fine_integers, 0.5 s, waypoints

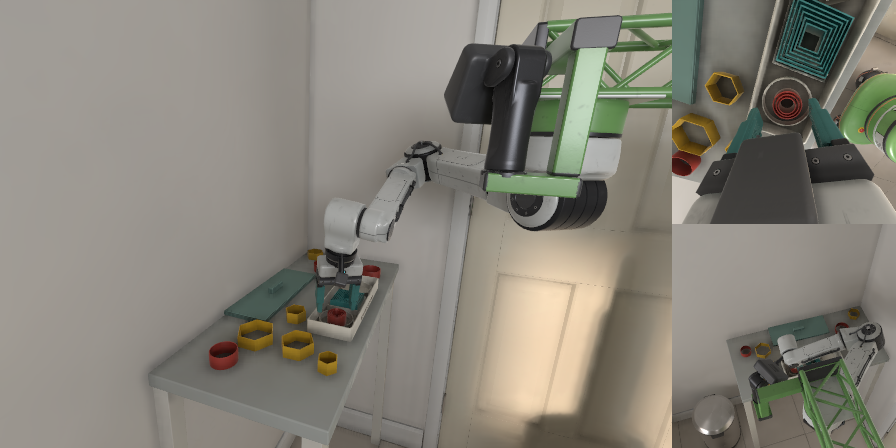R 718 -28 59, 11 -18 -98, -87 -50 0, 68. Camera 509 640 434, 30 -92 -25, -95 -32 4
71843,-2754,5934,26193,-15205,2773,6760

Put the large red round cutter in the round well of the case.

84982,13126,7072,26405,-16496,743,6760
